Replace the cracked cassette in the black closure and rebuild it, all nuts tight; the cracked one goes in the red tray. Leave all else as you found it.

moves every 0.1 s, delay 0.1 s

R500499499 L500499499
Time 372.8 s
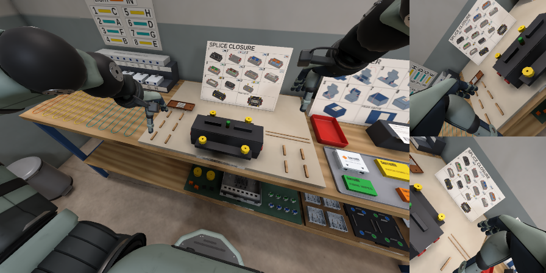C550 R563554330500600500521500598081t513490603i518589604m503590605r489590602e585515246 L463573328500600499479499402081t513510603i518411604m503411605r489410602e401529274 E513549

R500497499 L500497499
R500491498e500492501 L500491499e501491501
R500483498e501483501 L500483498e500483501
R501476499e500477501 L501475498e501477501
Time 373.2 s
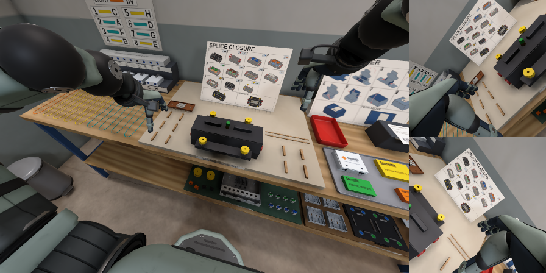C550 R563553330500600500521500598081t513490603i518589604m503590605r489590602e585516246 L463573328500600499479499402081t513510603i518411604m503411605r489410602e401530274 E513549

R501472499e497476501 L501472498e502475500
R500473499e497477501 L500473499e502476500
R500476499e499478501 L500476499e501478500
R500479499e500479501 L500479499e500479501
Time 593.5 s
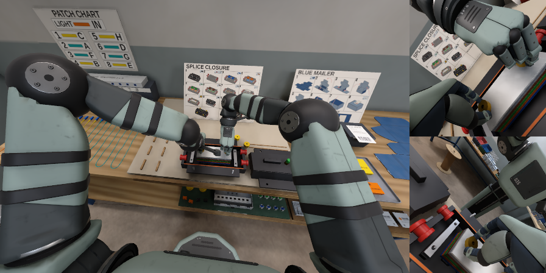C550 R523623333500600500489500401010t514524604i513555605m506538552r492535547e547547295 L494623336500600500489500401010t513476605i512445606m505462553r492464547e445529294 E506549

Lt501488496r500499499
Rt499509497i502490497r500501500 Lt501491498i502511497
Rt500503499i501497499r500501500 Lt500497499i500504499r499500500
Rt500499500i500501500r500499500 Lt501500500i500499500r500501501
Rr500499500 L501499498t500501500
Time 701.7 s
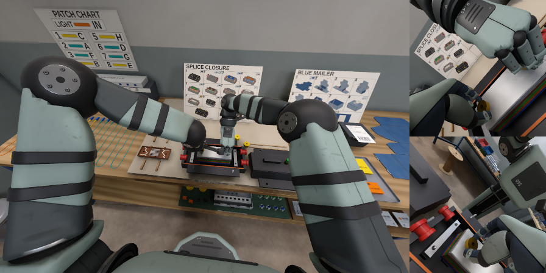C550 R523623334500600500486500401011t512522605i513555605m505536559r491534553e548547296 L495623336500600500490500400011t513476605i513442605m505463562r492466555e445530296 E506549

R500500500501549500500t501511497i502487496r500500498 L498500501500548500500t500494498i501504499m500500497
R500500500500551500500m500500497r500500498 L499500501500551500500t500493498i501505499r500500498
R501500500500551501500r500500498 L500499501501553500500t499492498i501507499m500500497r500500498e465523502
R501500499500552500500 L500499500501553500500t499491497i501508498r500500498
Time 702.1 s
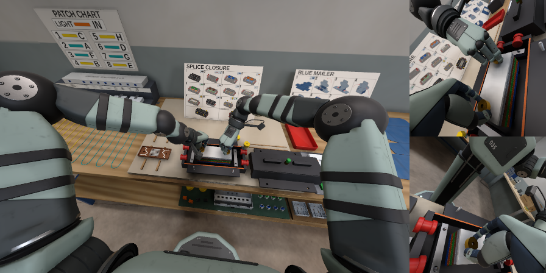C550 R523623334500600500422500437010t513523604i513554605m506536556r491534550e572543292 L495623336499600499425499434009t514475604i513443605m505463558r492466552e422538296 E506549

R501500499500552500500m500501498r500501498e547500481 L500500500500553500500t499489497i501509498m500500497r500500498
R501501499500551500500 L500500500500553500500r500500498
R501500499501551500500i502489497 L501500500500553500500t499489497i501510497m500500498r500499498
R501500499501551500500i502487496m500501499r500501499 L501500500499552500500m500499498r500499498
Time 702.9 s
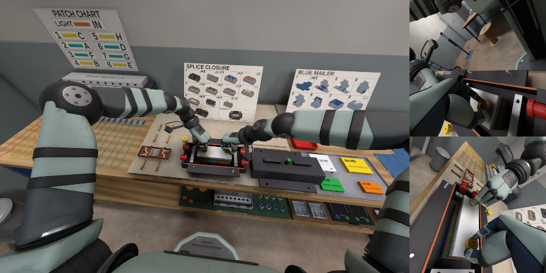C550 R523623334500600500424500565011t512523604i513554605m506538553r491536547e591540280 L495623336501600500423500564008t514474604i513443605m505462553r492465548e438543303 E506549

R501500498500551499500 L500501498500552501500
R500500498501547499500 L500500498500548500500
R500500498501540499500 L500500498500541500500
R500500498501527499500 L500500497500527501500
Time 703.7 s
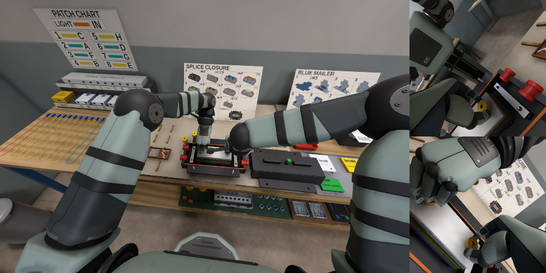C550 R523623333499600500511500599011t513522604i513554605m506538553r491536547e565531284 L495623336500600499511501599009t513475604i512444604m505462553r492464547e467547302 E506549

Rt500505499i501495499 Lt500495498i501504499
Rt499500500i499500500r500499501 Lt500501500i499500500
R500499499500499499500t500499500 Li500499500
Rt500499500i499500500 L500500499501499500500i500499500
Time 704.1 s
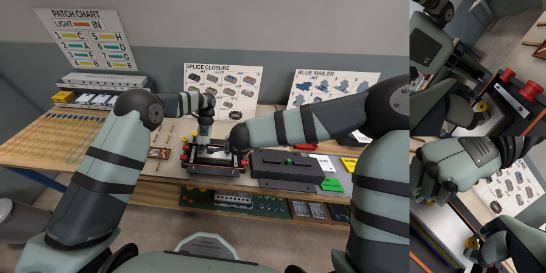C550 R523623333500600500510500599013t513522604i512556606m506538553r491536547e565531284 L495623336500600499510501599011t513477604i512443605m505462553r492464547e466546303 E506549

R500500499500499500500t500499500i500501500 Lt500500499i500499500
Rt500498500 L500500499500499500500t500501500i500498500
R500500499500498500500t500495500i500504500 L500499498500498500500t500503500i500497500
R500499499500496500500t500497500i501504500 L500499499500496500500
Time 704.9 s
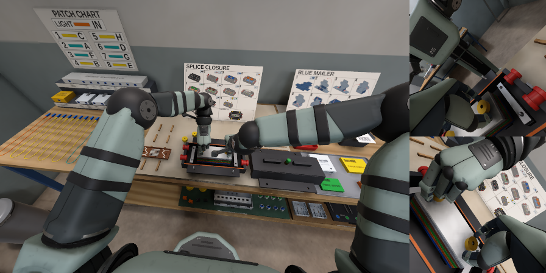C550 R523623334500600500488500599019t513518604i513562606m506537555r491535549e574532283 L495624336500600500488500599016t513480604i512440605m505463554r492465548e461546304 E506549

R500500499500449501500m500500505r500500504 L499498499500454499500m500500505r500501505
R499499499500448501500r500500503 L499499499500454499500m500499504e449498498
R499499499500448500500 L499499499500453500500r500500502
R499499500500449500500e499514510 L498499499500453500500
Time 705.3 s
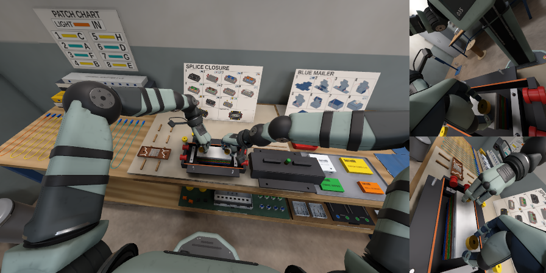C550 R523623333500600500420500560019t513518604i512562606m506537562r491534555e590540280 L495624336500600500425500566018t512482604i513439605m505463561r492466555e436543303 E506549

R500500499500449501500 L498498500501453499500
R500499499500449501500 L499499499501454499500
R500499499500448500500 L500499499500454499500
R499499499500449500500 L500499499500453500500e481498491
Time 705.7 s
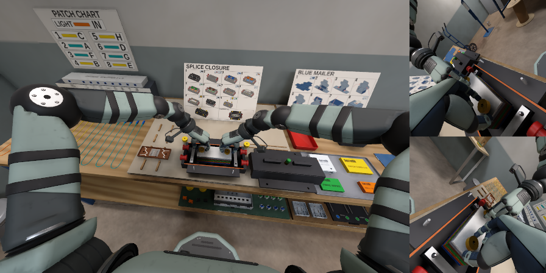C550 R523623334500600501400500500019t513518604i512562606m506537562r491534555e586543285 L495623336500600500401500512019t512482604i513438605m505463562r492466555e424543299 E506549

R499499498500449500500 L500499499500453500500
R500499498500449500500 L500499499500453500500
R500499498500449499500 L501499499501453500500
R500499498500449499500 L502498499501453500500
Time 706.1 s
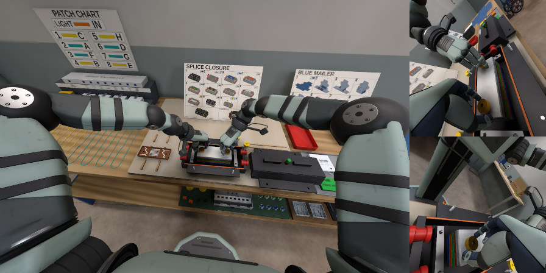C550 R523623334499600501426500432019t513518604i512562606m506537562r491534555e568544293 L495624336499600499415499447019t512482604i513438605m505463562r492466555e420540296 E506549

R501499498500453500500 L502499498501457499500
R501499498499461500500 L502499498500464499500
R501500498500474499500 L502499499500476500500
R500500499500488499500 L501499499500489500500e514500503
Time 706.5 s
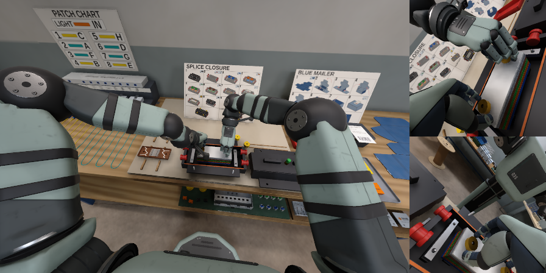C550 R523623334499600500484500401019t513518604i512562606m506537562r491534555e549547295 L495623335500600500461500408019t512482604i513438605m505463562r492466555e433533296 E506549

hold
hold
Ri500498499 Li500498500
Rt500503500i500495499 Lt500497500i500502500
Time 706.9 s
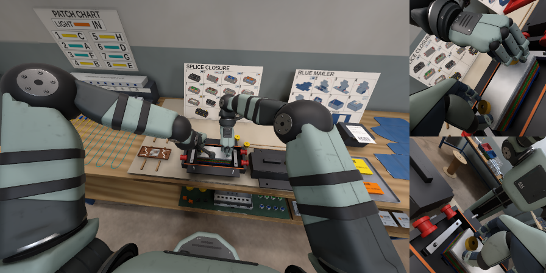C550 R523623334500600500495500400019t513518604i512562606m506537562r491534555e545547295 L495624336500600500470500405019t512482604i513438605m505463562r492466555e437533296 E506549

R501499498t500504500i500495500 Lt500496500i500503500
R501499498500501500500t500504500 Lt500496500
Rt500504500i500496500 L500500498t500496500i500503500
R500500499500501500500i500495500 Li500503500
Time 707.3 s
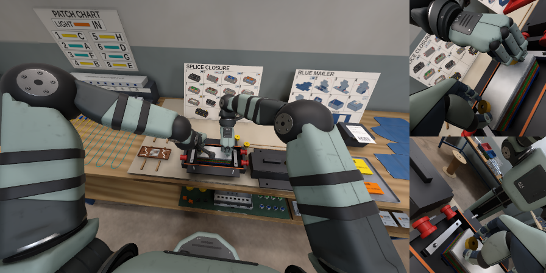C550 R523623333500600500494500400013t513521604i513557605m506537562r491534555e546547295 L495624336500600500470500405014t513478604i513440605m505463562r492466555e437533296 E506549

R500500499501501500500t500499500i500499500 L500499498500501500500t500497500
R500499499501503500500t500504499i501495499 L500499499500503500500t500497500i500501500
R500499499500507500500t501509498i502490497m500500497r500500498 L500499499500507500500t500497500i500498500
R500500499500520501500t501510498i502489497 L500500499500519500500t500499500i500502500
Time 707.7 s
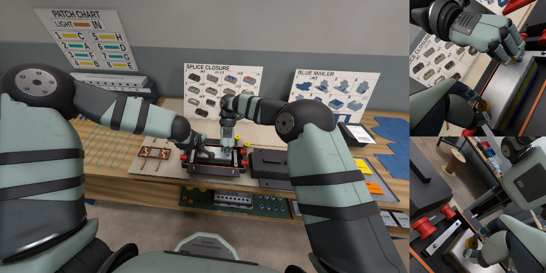C550 R523623334500600500492500400012t513522604i513556606m506537562r491534555e546547295 L495623335500600500468500405011t513476604i513441605m505463562r492466555e436533296 E506549

R501500499500535501500r500500497 L500500500500532500500t500494498i501507499m500500499r500500499
R501500499500545500500t501510498i501489497m500500497 L499499501501541500500t501490497i502512498m500500497r500500497
R501500499500549500500r500500498 L499499501501545500500t500488496i502512497
R501500499500551500500t502512497i501487496m500500497r500500498 L500500501500547500500m500500497e480518503
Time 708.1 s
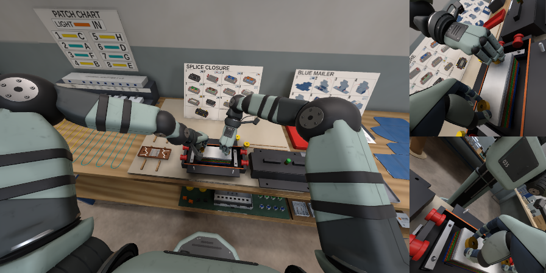C550 R523623334500600500450500413010t512523604i513555605m506537559r491534552e558545295 L495624335500600499433499426010t514475604i513443605m505463561r492466554e424537296 E506549

R501500499500551500500m500500497r500500498 L500500501500547500500i501511497m500500497r500500498
R501500499500551500500r500500498e548500483 L500500501500547500500r500500498
R501501499500551500500m500500498r500501498 L500500501500547500500m500500497r500500498
R501501499501551500500 L501500501500548500500
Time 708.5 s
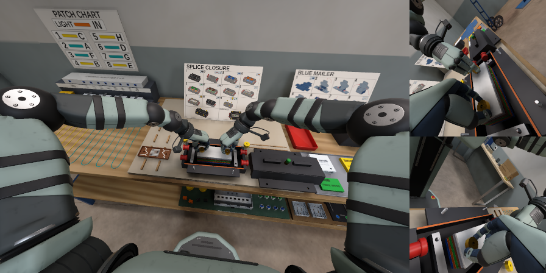C550 R523623334501600500405500469010t513523604i513555605m506537555r491534550e579543289 L495624336500600500401500484009t515475604i513443605m505463557r492466551e420543298 E506549

R501500499501550500500 L501500500500548500500t498489497m500500498r500500498
R501501499500551500500m500501499r500501498 L501500500500547500500m500500498
R501501500500551500500 L501500500500547501500
R501501499500551500500 L501500500501547501500m500499498r500499498
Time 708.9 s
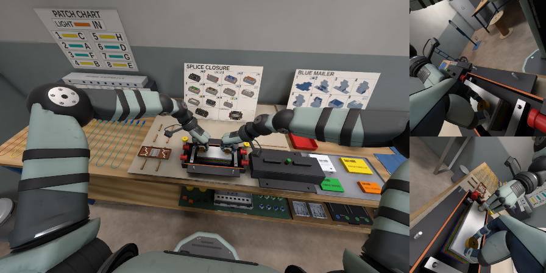C550 R523623334500600500413500549010t513524604i513555605m506537553r491535548e591540280 L495623336500600500417501556009t515475604i513443605m505463554r492466549e438543303 E506549

R500500499501551500500e480487504 L501500499501548501500
R500500499501551499500 L501501499500548500500
R500500499500550499500 L501501499500546501500
R500500499500544500500 L501500498500541501500t497488496r500499499
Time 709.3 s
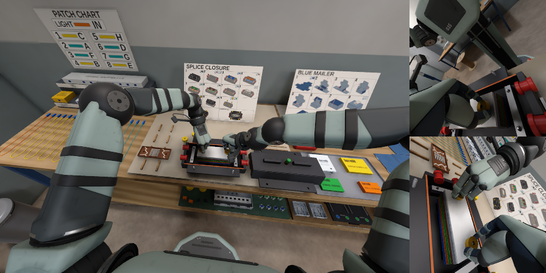C550 R523623334500600500468500595010t514524604i513555605m506538553r491536547e577533283 L494624336501600500471500596009t514475604i513443605m505462553r492465547e458545304 E506549

R500500499501535500500 L501500498500533501500
R500500499501521500500 L502500498500520501500
L502500498
Lt499489497
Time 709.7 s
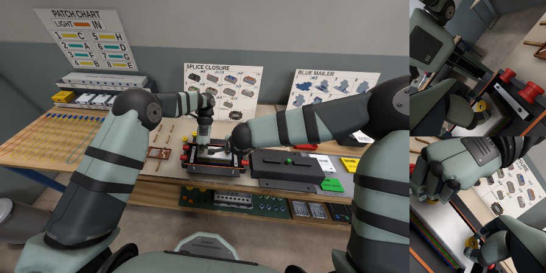C550 R523623333500600500509500600010t513524604i513555605m506538553r491536547e566531284 L495623336500600500509500600009t513475604i513444605m505462553r492464547e466546303 E506549

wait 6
Rt500506499i501494499 Lt500494499i501505499
Rt501500500i500499500 Lt500499500i500501500
Rt500499500i500501500 L501501498500499500500t500501500i500499500
L501501498
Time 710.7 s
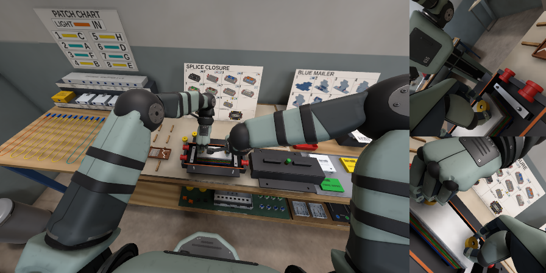C550 R523623334500600500510500600012t514523605i512556606m506538553r491536547e565531285 L495623336500600500510500599011t513476604i513443605m505462553r492464546e467547303 E506549

R500500499500499500500t500499500i500501500 L501500498500499500500t499500500i500499500
Ri500501500 Lt500501500i500499500
R500499499500497500500t500496500i500505500 L500499499500497500500t500503500i500497500
R500499499500493500500i500504500 L499499499500493500500
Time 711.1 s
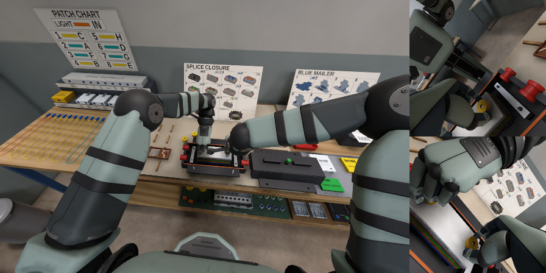C550 R523624333500600500509500600014t514521605i512557605m506538553r491536547e565531284 L495624336500600500509500600014t513478605i513441605m505462553r492464546e466547303 E506549

R500500499500478500500m500499502r500499502 L499500499500478500500
R500500499500462500500m500499505r500499504 L499499498500463500500t500503500m500501504r500501504
R500500499500451500500t499499500r500499506e549512488 L499499499500452500500m500500505
R500500499500447500500m499500505 L500499499500448500500i499500500m500500505r500501504
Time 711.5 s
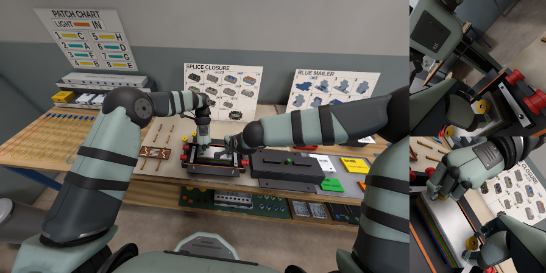C550 R523624333500600500471500596019t513518604i512561605m506537556r491535550e581534281 L495624336500600500471500596018t513481604i513439605m505463555r492465548e453545304 E506549

R499499499500445501500m499500505r500499504 L499499499500446500500m500500505r500501505
R499499499500444501500 L498498499500446500500m500501504
R500499500500443501500m500500502r500500502 L499498499500446499500m500501504r500500504e447500491
R500499499500444500500 L499499499500446499500m500500502r500500502
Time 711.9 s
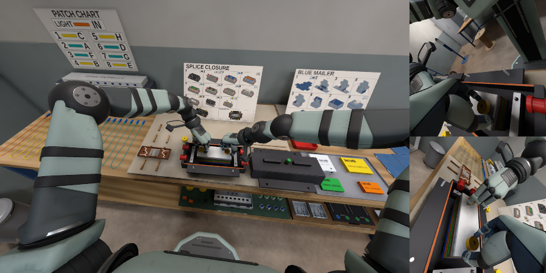C550 R523623334500600500416500555019t513517604i513561605m505536561r492534554e589538280 L495624336499600500417499556019t513482604i512439605m505463560r492466554e436543303 E506549

R500499499500444500500 L499499499501446500500m500500501
R499499499500444500500 L500499499501446500500
R500499499500444500500 L500498499500447499500e487496491
R500499498500444500500 L500499499500446499500
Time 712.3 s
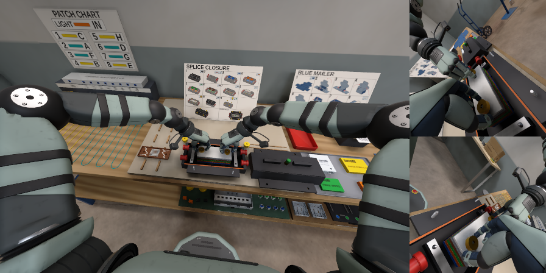C550 R523624334500600501405500468019t513517604i513561605m505536562r491534555e575542290 L495624335499600500404499472019t513482604i512439605m505463562r492466555e419541296 E506549

R500499498499445500500 L501499499501447500500
R500499498499447500500 L502499498501449500500
R501499498500454500500 L502498498501455499500
R501499498500462500500 L502499499501462499500e543488503
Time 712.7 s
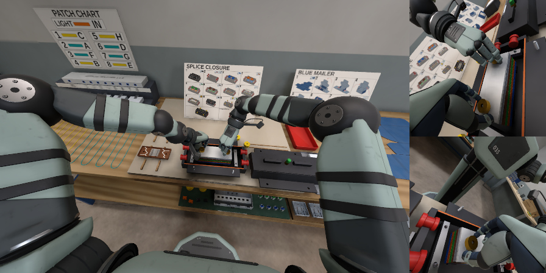C550 R523623334499600500456500410019t513517604i513561605m505536562r491534555e555546295 L495624335500600499448499414019t513482604i512439605m505463562r492466555e431533295 E506549

R500499498500476499500 L502499499500476500500
hold
R500500499 L500500499500498500500
hold
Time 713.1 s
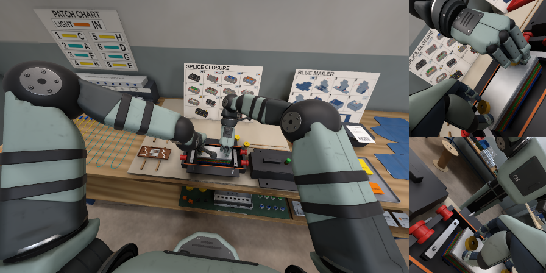C550 R523623334500600500483500401019t513517604i513561605m505536562r491534555e549547296 L495624335500600500474500403019t513482604i512439605m505463562r492466555e439532296 E506549

hold
hold
hold
Rt500503500i500496500 Lt499497500i500502500
Rt500505500i500494500 L500499498500501500500t499495500i500504500
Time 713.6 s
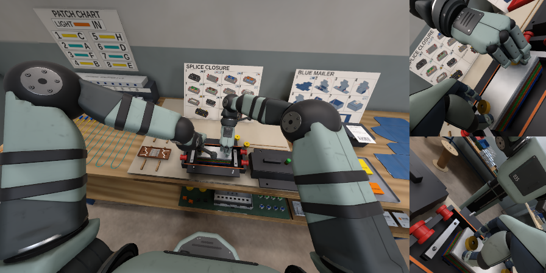C550 R523623334500600500482500402019t513517604i513561605m505536562r491534555e549548296 L495624335500600500475500403019t513482604i512439605m505463562r492466555e439532296 E506549

Rt500505500i500494500 Lt500495500i500504500
Rt500505500i500494500 L501499499t500495500i500504500
R501500499500501500500t500504500i500499500 L501499499t500496500i500499500
R501500499t500499500i500497499 L501499499500501500500t500496500i500499500
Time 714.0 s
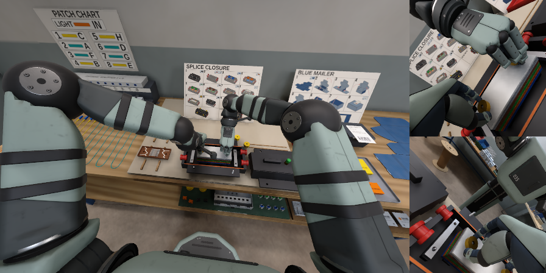C550 R523623334500600500482500402012t513523605i512557606m505536562r491534555e549547296 L495623335500600500474500403011t513477605i512442605m505463562r492466555e439532296 E506549

R500500499500503500500t500504499i501492498 L500499499500503500500t501498499i501504499
R500500499500507500500t501509497i502487496m500500498r500500498 L500499499500507500500t501494498i501509498m500500498r500500498
R501500499500522500500t501513496i502485495m500500497 L500500500500521501500t501492497i501510498m500500497
R501500499500538500500t502512497i502485496r500500498 L500500500500536501500r500500497
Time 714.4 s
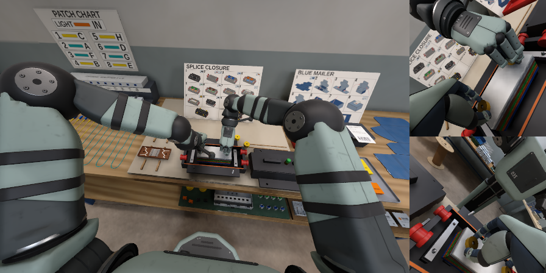C550 R523624334500600500474500403010t512524604i513556605m505537561r491534554e550548296 L495623335500600500466500406009t513475604i513443605m506463561r492466554e437532296 E506549

R500499499500549500500i502486496m500500497r500500498 L499499500500547500500m500500497
R500499499500554500500r500500498 L499499500500552500500t499491498i501509498r500500498e463524501
R501500499501556500500m500500497r500500498e554493483 L499500500500555500500t499490497i501510497m500500497r500500498
R501500499501556500500t501510497i501489497r500500498 L500500500500555500500t499489497i502511497r500500498
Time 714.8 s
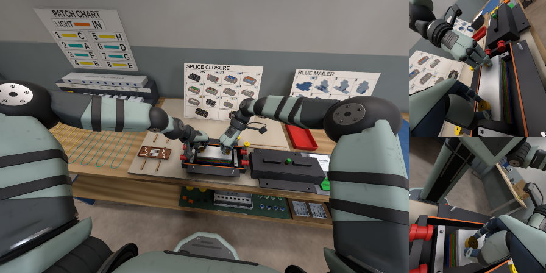C550 R523623334501600500417500444010t513523604i513555605m505537557r492534552e568544293 L495623335500600499414499448009t514475604i512444605m506463558r492466552e421539296 E506549

R501500499500555500500t501509498i501490498m500500497r500500498 L500500500500555500500i502512497m500500497r500500498
R501500499500555501500t501511497i501489497r500500498 L500500500500555500500r500500498
R501500499501555500500t502512497i502488497m500500498r500501498 L500500500500555500500m500500498r500499498
R501500499501556500500i502487496m500501498r500501498e514494487 L501500499500554500500
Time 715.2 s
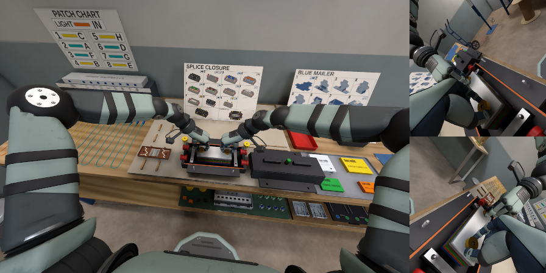C550 R523623334500600500405500530010t512523604i512555606m505537554r491534549e588540282 L495623336500600500406500534009t514475604i513444605m506463554r492466549e428543301 E506549

R500500499500556500500 L501501499500554501500
R500500499500555500500r500501499 L501501499500554501500t498489497m500499499r500499499
R500500499500554499500 L500501498501554501500
R500500499500553499500e454486512 L500501498501552501500
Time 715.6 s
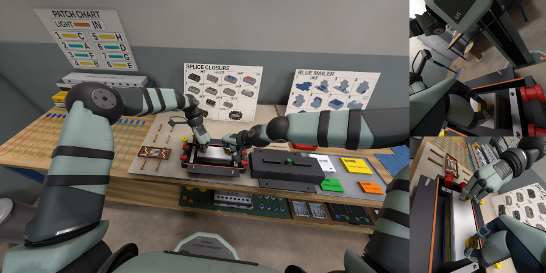C550 R523623334499600499447500585010t513524604i512555606m505538553r491536548e587537280 L495623336501600500448501585009t514475604i513444605m506463553r492465548e445544304 E506549

R499500499501547499500 L501501498500546501500
R499499499501539499500 L501501498500538501500
R499499499501524499500 L501500498500524501500
R499499499500510500500t501510497i502489497
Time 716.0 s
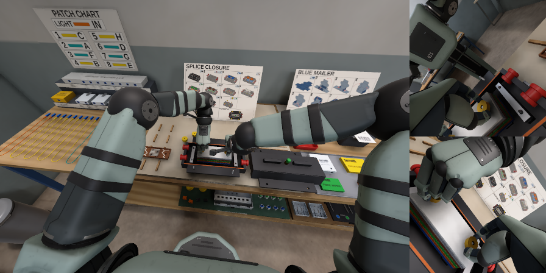C550 R523623334500600500506500600010t513523604i513555605m505538553r491536547e568531284 L495623336501600500507500600009t513475604i513445605m506462553r492464547e464546303 E506549

Rt500506498i501493498 L501501498
Rt500505499i501494499m500500501
Rm500500502r500500501
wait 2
R499499498
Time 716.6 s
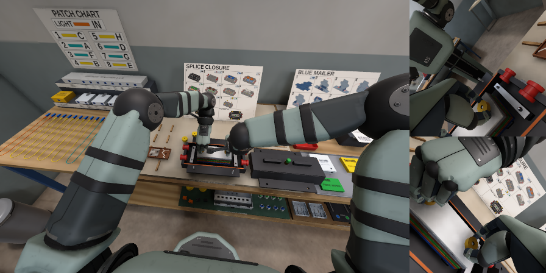C550 R523623334500600500510500599011t513523604i513555606m505538554r491536548e565530284 L495623336500600500510500599009t513475604i513445605m506462553r492464547e466546303 E506549

hold
hold
L500499499500500500500
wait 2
L500500498
Rt501505499i501494498m500500501r500499501 Lt499489497i502510497
Rt500502499i500497499 Lt500495499i501504499
Rt500499500i500501500m500500499r500501500 L500501498t500501500i500499500
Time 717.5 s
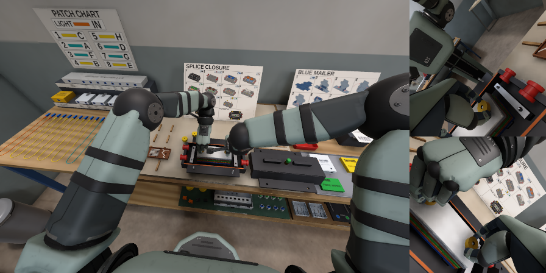C550 R523623333500600500510500599011t512523604i513556606m505538555r491535549e564530284 L495623336500600499510501599009t513475604i513445605m506462553r492464547e466546302 E506549

Rm500500499r500501499 L501501498
R500499499t500499500 Li500499500
R500499499500499500500t500499500i500501500 L500500498501499500500t500501500i500499500
Rt500498500i500502500 Li500498500
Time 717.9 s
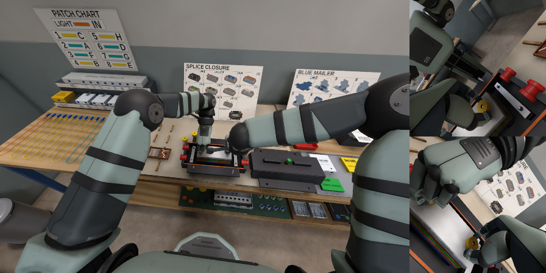C550 R523623333500600500509500600014t512521604i513557606m505538554r491536548e565530284 L495623336500600500510500600013t513478604i513443605m506462553r492464547e467546302 E506549

R500499499500498500500t500495500i500506500m500500502r500499501 L499499499500498500500t500504500i500496500
R500499499500496500500m500499504r500499504 L499499499500496500500i500498500
R500500499500483500500t500497500i500502499m500499506r500499504 L499499499500484500500t500503500m500500501r500500501
R500500499500466500500m500500505r500499504 L500499499500468500500t500502500i500499500m500501504r500501504
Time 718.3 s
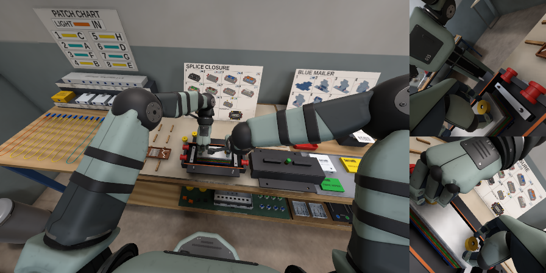C550 R523623333500600499504501600020t512517604i513563606m505537557r492535551e566530284 L495623336500600500504500600017t513481604i513440605m506462553r492464547e466546303 E506549

R500500499500454500500m500500504r500499504e548510489 L500499499500455500500m500502506r500502505
R501500499500447500500 L500499499500450500500m500501506r500502505
R500499500500444501500 L499498499500448500500m500500505r500501504
R499499500500444501500 L498498499500447499500
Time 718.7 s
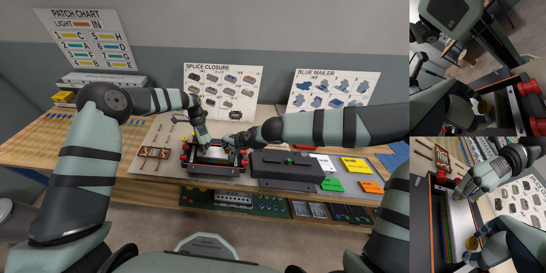C550 R523623333501600499441501581020t512517604i513562605m505537562r492534555e583533280 L495623336499600500443500582018t513482604i513439605m506464559r492466553e449544304 E506549

R499499500500444501500 L499498499500447499500
R499499499500444501500 L499499499500448499500m500500501r500500501e452501490
R500500499500443501500 L499499499500448500500
R500500499500444501500 L499499500500447500500
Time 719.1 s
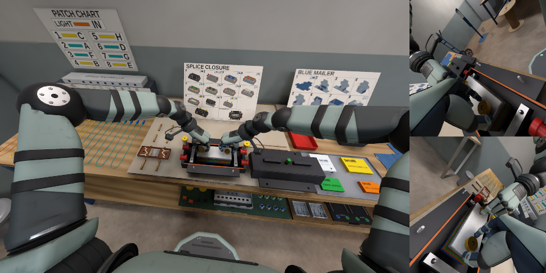C550 R523623334500600500401500513020t512517604i513562605m505537562r492534555e587540282 L495623336500600500402500521018t513482604i513439605m506464562r492467555e428542300 E506549

R500500499500444500500 L500499499501447499500
R500499498500444500500 L500499499501448499500
R500499498500444500500 L500499499500447500500
R500499498500445500500 L501499499500447500500e527485501
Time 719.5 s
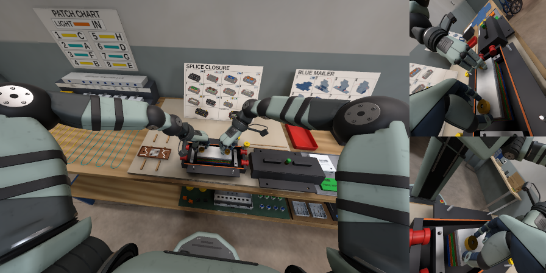C550 R523623334500600500423500437020t512517604i513562605m505537562r492534555e571543291 L495624335500600499415499447018t513482604i513439605m506464562r492467555e420540296 E506549

R500499498500450500500 L502499498501453499500
R501499498499458499500 L502499498501461499500
R501499498500473499500 L502498499501474500500
R501500498500489500500
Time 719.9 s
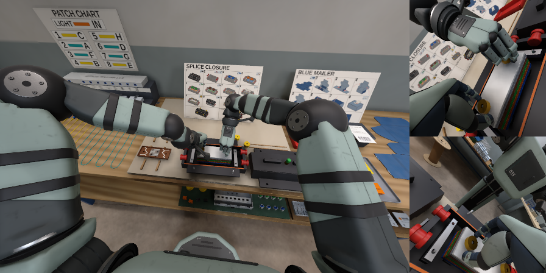C550 R523623334500600500479500402020t512517604i513562605m505537562r492534555e552547296 L495623335500600500462500407018t513482604i513439605m506464562r492467555e432533296 E506549

R501499499500498500500 L501500499500497500500
hold
L500500499
Lt500499500
